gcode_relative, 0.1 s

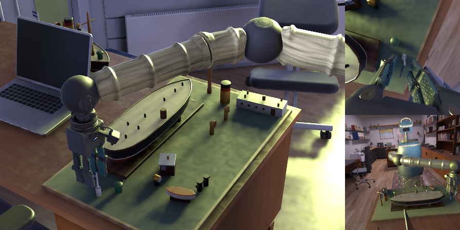R 674 474 821, 0 -1 -100, -29 96 -1, 38. Camera -207 948 1657, 63 -53 -56, -65 -76 -2

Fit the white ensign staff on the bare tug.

G91 G1 X0.1 Y-0.1 Z-11.1
